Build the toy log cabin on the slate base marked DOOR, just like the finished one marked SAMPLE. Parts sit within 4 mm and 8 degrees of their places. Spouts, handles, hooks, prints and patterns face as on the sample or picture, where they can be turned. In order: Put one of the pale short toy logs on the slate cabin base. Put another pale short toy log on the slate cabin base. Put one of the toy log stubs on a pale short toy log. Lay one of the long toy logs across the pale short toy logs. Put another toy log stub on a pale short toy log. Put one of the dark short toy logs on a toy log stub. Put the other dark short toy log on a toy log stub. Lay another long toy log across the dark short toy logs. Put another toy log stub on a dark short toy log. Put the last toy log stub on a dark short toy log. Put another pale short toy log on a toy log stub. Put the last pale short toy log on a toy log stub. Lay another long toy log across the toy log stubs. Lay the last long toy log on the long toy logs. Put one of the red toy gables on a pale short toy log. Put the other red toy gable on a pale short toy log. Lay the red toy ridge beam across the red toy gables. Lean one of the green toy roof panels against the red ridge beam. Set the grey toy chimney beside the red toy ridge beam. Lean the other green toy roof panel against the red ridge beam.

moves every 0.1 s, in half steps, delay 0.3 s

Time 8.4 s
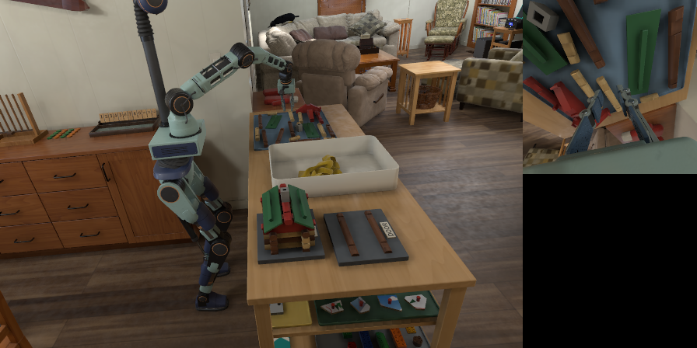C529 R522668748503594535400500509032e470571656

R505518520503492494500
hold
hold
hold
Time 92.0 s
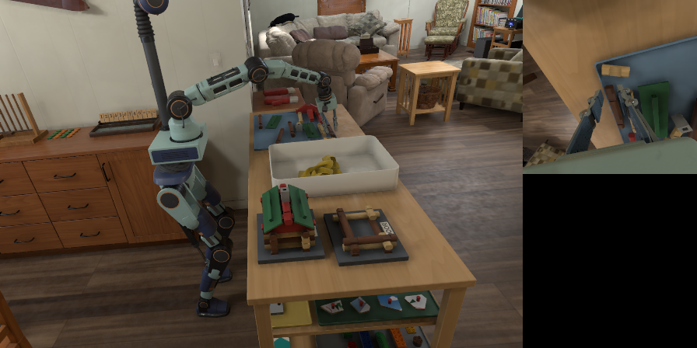C529 R574676672519596518402520498032e486582622

hold
hold
R506502506
R507504510499500499500
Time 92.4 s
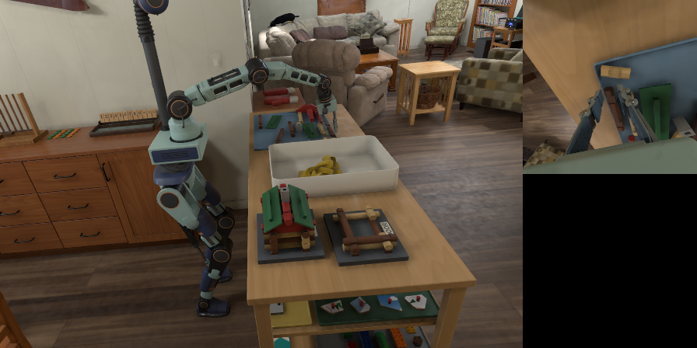C529 R575678672519596518402520497032e486583623

R507516510
R507524507
R507526504
R504522504
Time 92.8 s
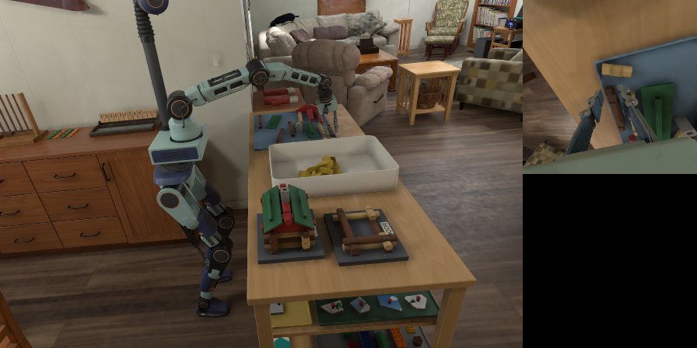C529 R576679674520596518402520497032e486585624

R503514503
R501508501
hold
hold
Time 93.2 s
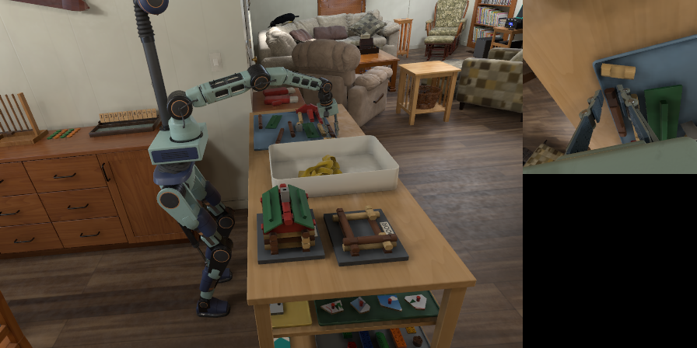C529 R577684675519596518402520497032e487591626

R500500500500500500467
hold
hold
hold
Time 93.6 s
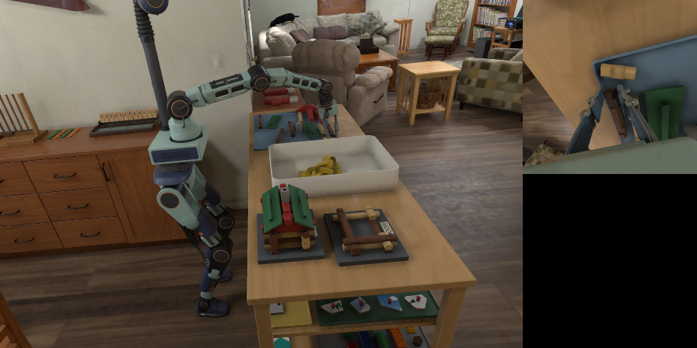C529 R577684675520596518402520497032e487592626

hold
hold
hold
hold
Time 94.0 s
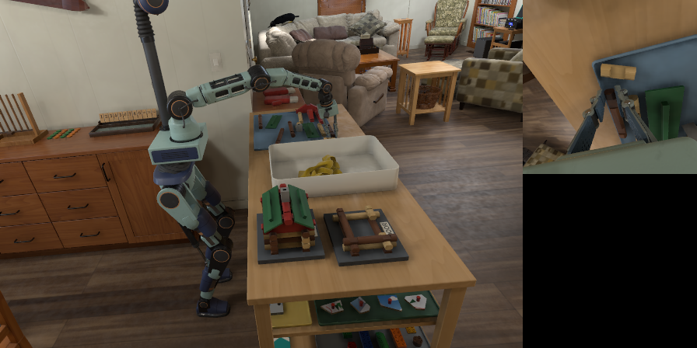C529 R577684675519596518402520497023e487592626

R496478496
R492456489500502500500
R487442463500510503500
R482442435500520506500
R481446408500526506500
R478452391498526504500
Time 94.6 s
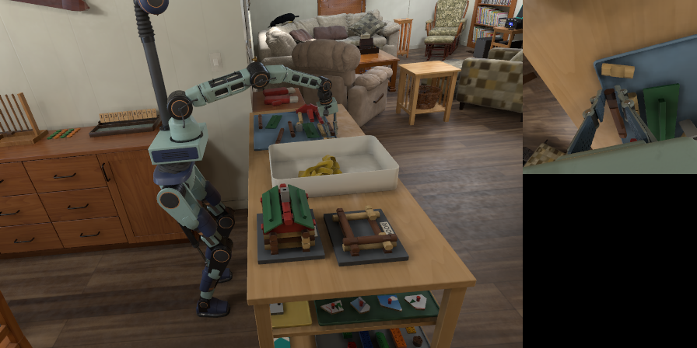C529 R576680674520596518402521497022e486586624

R480456384498528504500
R481456382498528507500
R481458385498528507500
R481460385498528504500
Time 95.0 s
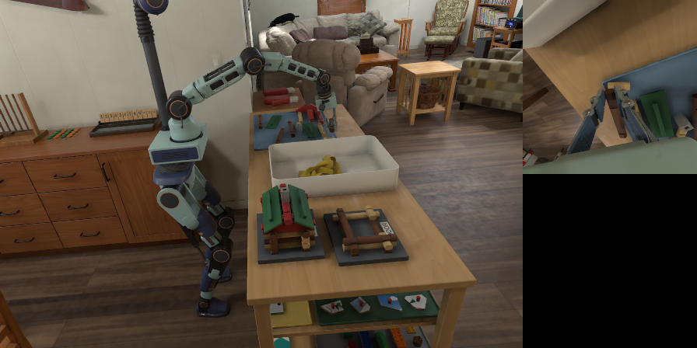C529 R572668655520597514403518514022e482569614

R481462382497528503500
R480464381497528503500
R480468381498528504500
R480470378500528503500
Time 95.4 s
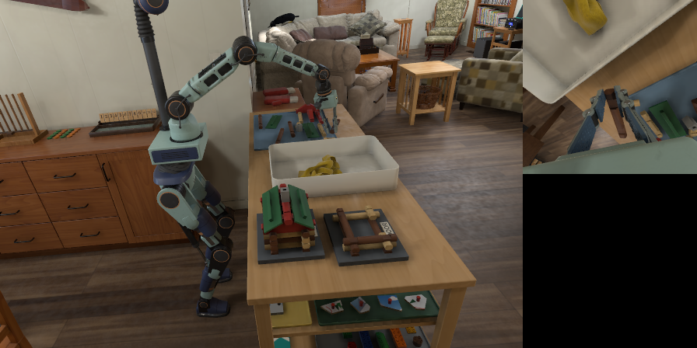C529 R568659629520598509408515535022e476556603

R481476379499528501500
R481482377497530500500
R480490375497530500500
R478496376499528501500
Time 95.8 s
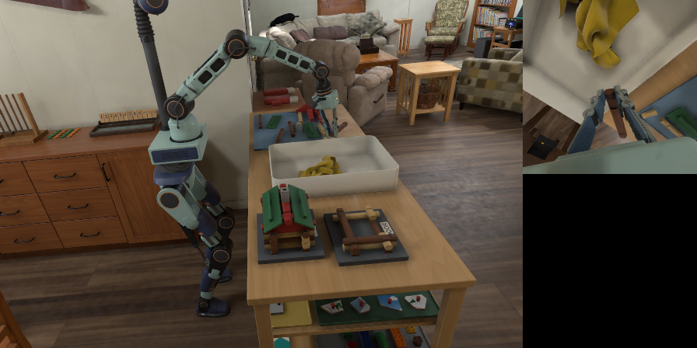C529 R564652603519598504417514553022e470549593

R480498378499528501500
R481500377497528500500
R480500375496528498500
R480500375497528497500
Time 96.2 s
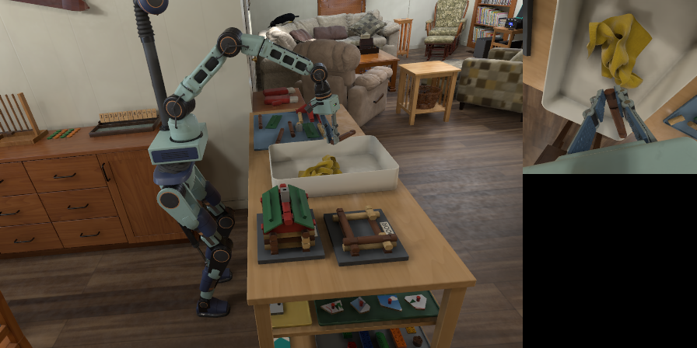C529 R560649576519598498431515570022e467546585

R480500378499528499500
R478502376499528499500
R480508378497528497500
R478516376496530496500
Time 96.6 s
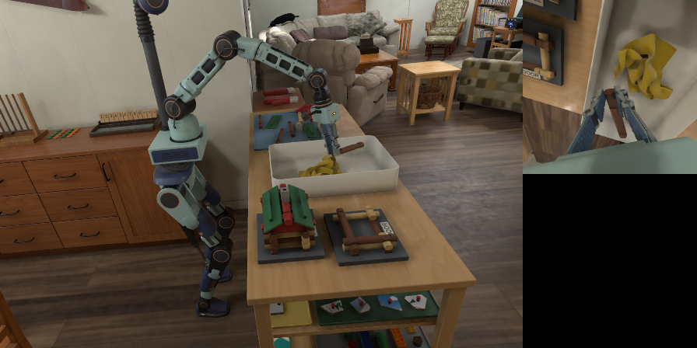C529 R557649548519598493447516583022e465548577

R480530381496530496500
R481542385497528494500
R484548394497526494500
R484548402496524496500
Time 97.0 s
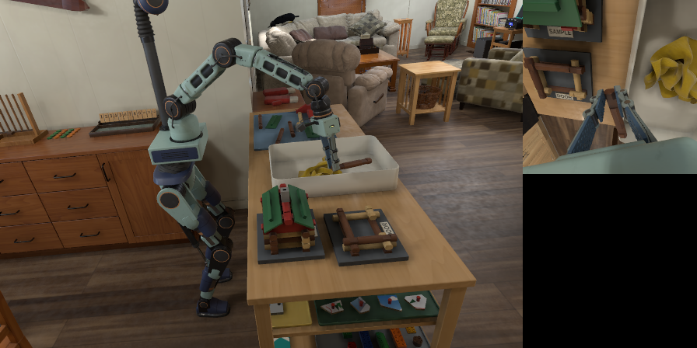C529 R552651521518598488467518593022e466554567

R489546425497520497500
R494544450499516496500
R496534473
R497522489499504499500
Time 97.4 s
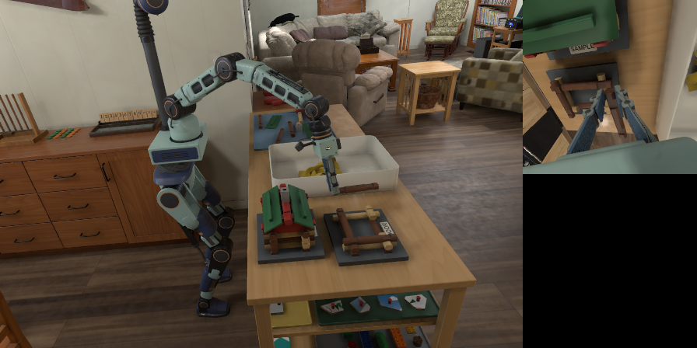C529 R549661497518597483487520597022e468565557

R500508497
hold
hold
R500512500500498500500
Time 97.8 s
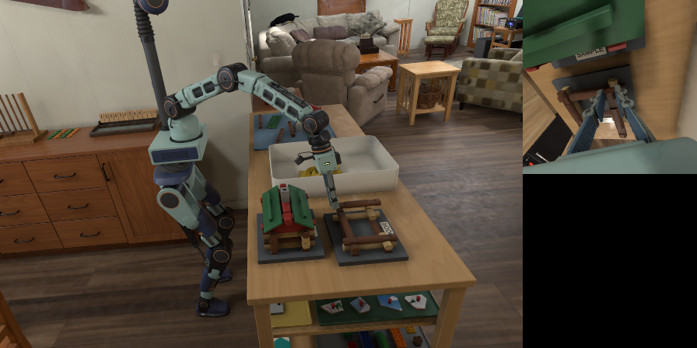C529 R548668490518596481495520598022e469572553

R500524500
R500530500
R501524501
R500518500
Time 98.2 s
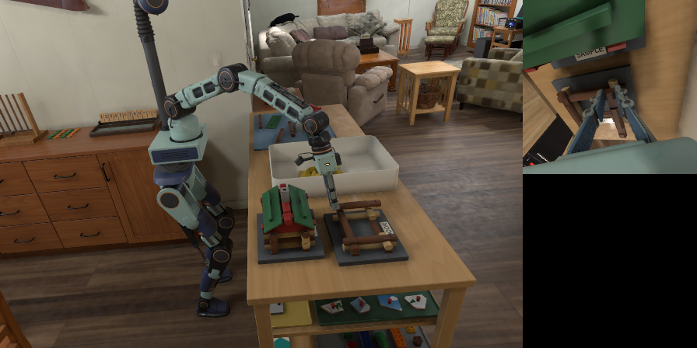C529 R548670490518596481495521598022e469572553

R500514500
hold
hold
R500502500500500500510
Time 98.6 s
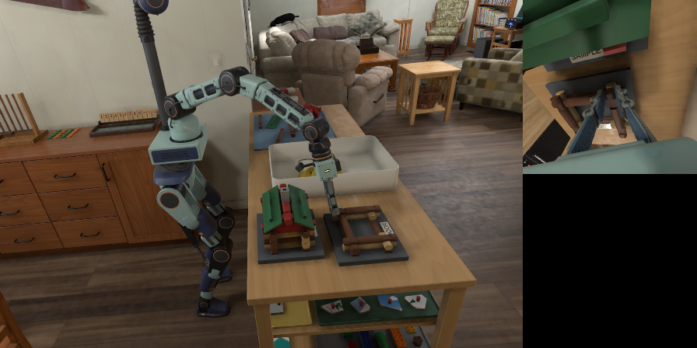C529 R548675490518596481494521598022e470575552

hold
hold
R500500500
R499496501
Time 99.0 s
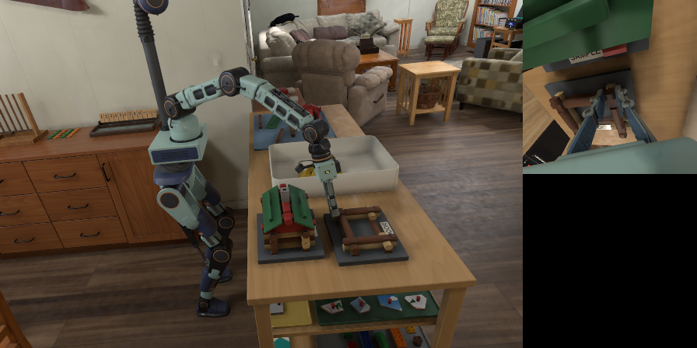C529 R548676490518596481495521598025e470575552

R496480510
R491462520501498501500
R483454546501492504500
R477456575503486506500
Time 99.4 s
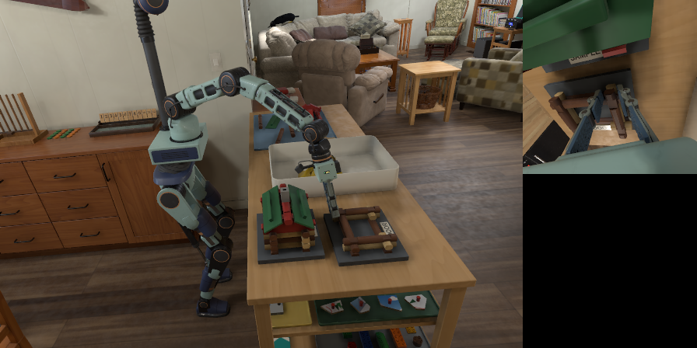C529 R548676490518596481495521598033e470575552

R474458597503482509500
R472464610504480510500
R471468617505480509500
R471472617505480509500
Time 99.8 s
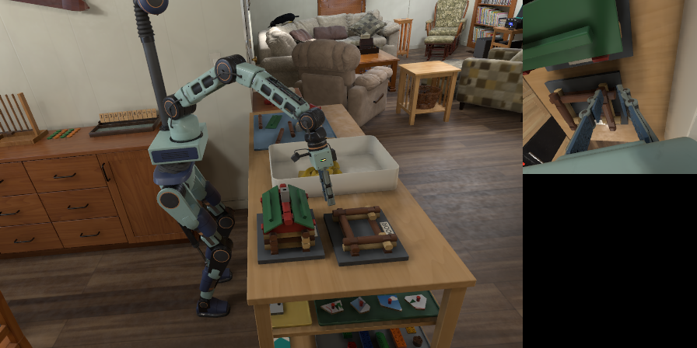C529 R545667500517597482489520597033e467563558

R471480617505480509500
R471490620505478509500
R471496620505480509500
R471500622505480509500
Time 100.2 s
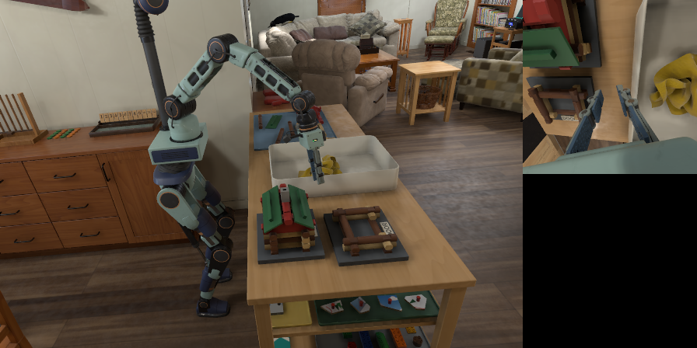C529 R538660524514598487473517595033e461547569

R472502621504480507500
R471502620506480506500
R469502621507478507500
R469502618507478507500
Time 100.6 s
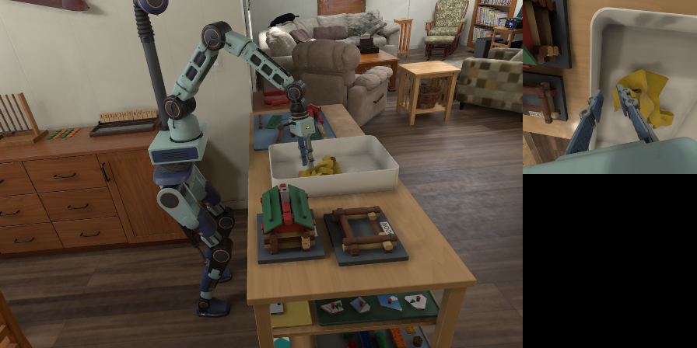C529 R531658550510599492457512590033e456538580

R471502620507480507500
R471502620506480506500
R471502620506480506500
R471502620507480504500
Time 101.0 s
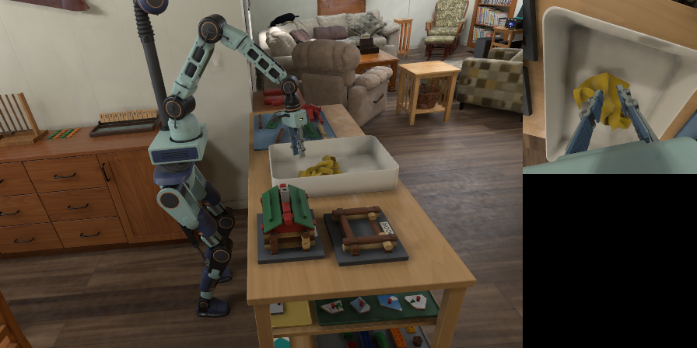C529 R524659576507600496443507582033e452533588

R471500617507480504500
R472500618507480504500
R469506621508478506500
R471510620507478504500
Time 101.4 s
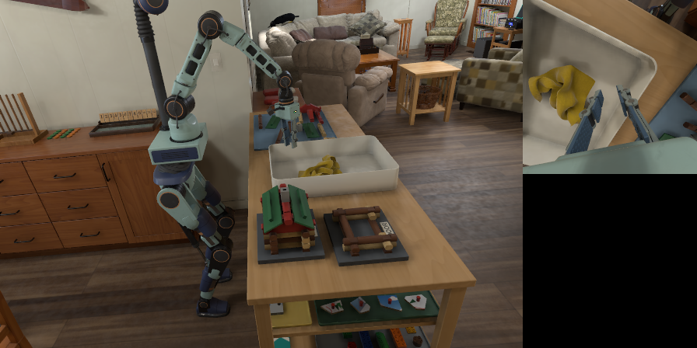C529 R516659603504600501431502573033e449530596

R471512617508480503500
R471514620508480503500
R472514618508480503500
R472514618508480503500
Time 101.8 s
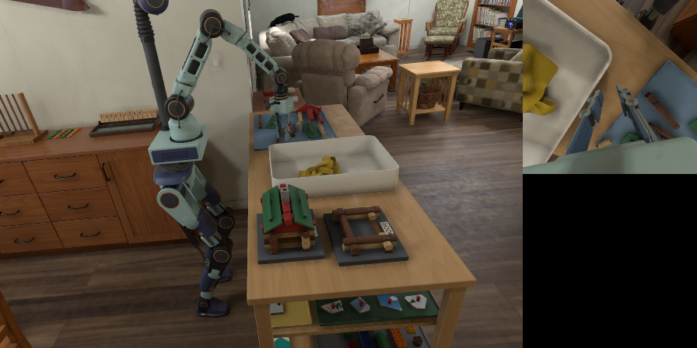C529 R510660628500600506420497561033e449530603

R469514618508480503500
R468514620508480503500
R471514620508480500500
R472514618508480500500
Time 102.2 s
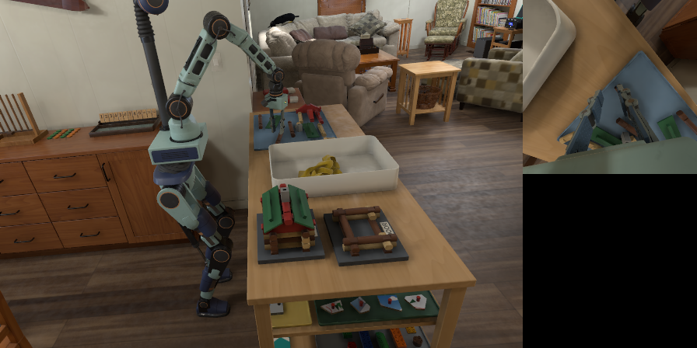C529 R503663654496599511412492547033e453533611

R469514618510480502500
R471514617510480502500
R469514618510480499500
R471514620510480499500
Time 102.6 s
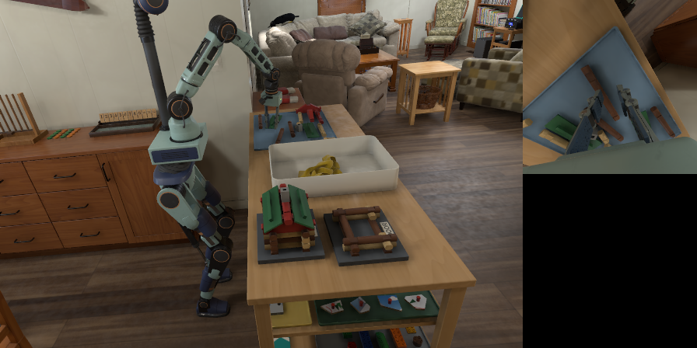C529 R496666680493599515406488533033e457538621

R471518620510480499500
R471520617510480499500
R472522610510482499500
R474520600510484499500
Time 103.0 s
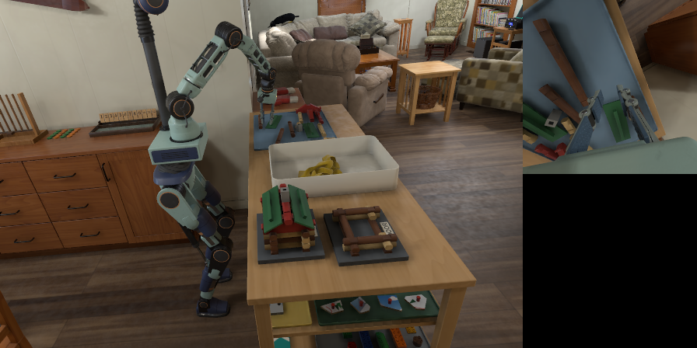C529 R488669706489597520402486517033e461546633

R479522582508486500500
R483522563507488499500
R491518539504492499500
R495512521504496499500
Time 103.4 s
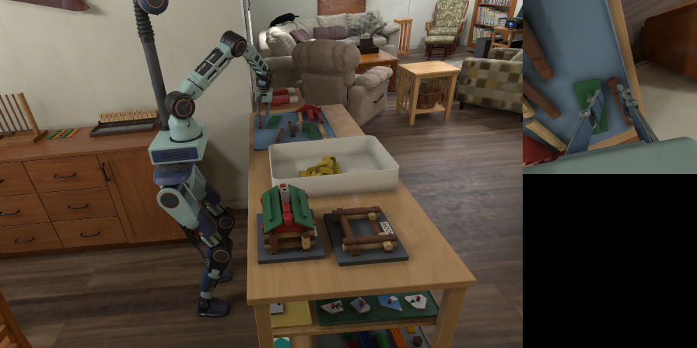C529 R482674730486596524401485502033e463558646

R500506508
hold
hold
hold
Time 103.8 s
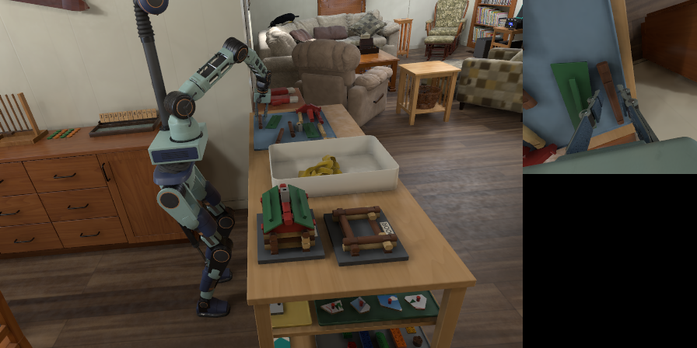C529 R479678740485595526401486495033e463564652

R498512504
R496526507
R494530508499500501500
R496524507
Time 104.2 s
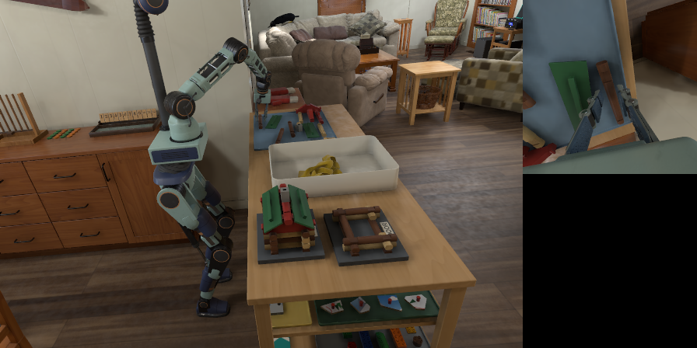C529 R479678740485595527401486495033e463564652

R498514504
R500506503
R500502500
hold
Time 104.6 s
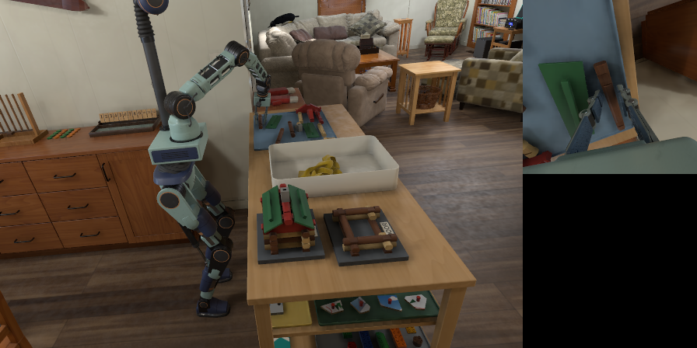C529 R478684742484595526401485495033e464568654

hold
R500500500500500500467
hold
hold
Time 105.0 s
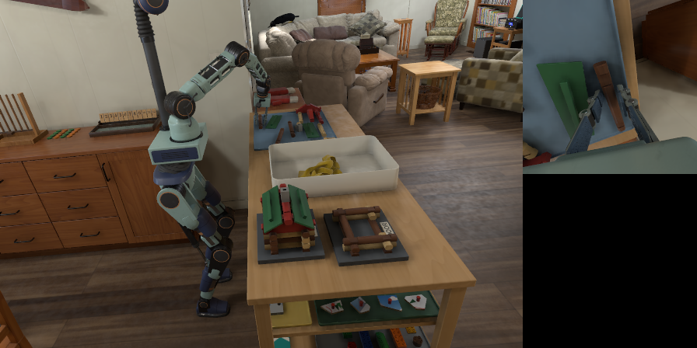C529 R478684742485595526401485495033e464569655

hold
hold
hold
hold
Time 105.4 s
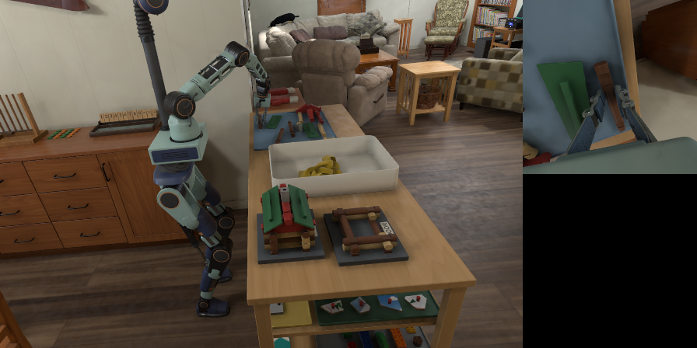C529 R478684742485595526401485495023e464569655

hold
R504480493500502500500
R512460480499508501500
R518452452494518503500
R524456424491528505500
R529458403489536505500
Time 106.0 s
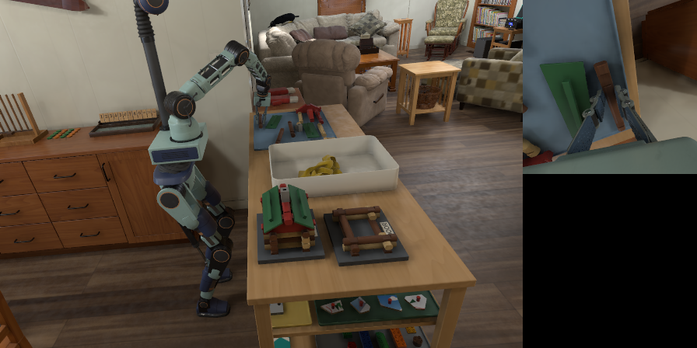C529 R479682741485595527401485497022e464568654

R531460387487538507500
R531464385487538507500
R532466383487538507500
R532466383486538505500
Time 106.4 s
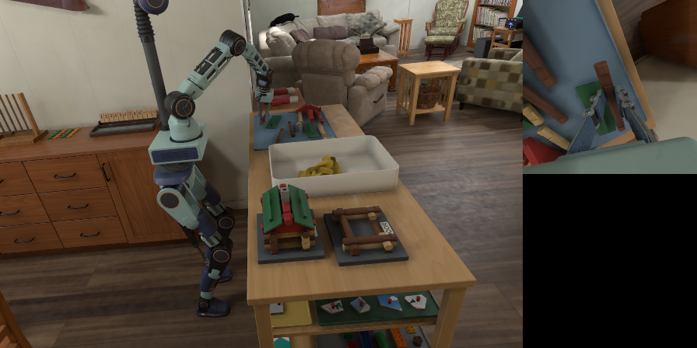C529 R484672723488596523404483520022e462555645

R532466383487538504500
R532466383489540503500
R534468382489540503500
R531468385489538503500
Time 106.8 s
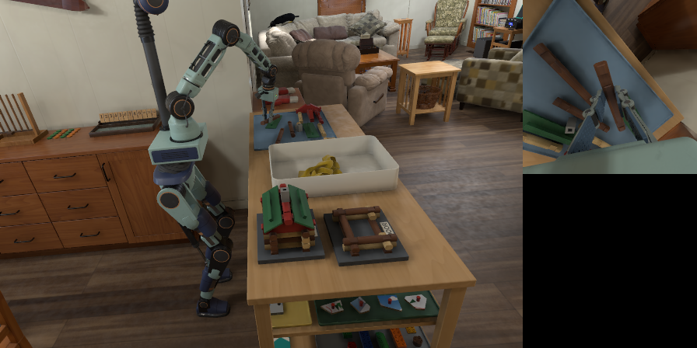C529 R492665698490598518414483549022e458543632

R532468383489538503500
R532468383489540503500
R532468383490540501500
R532468383490540501500
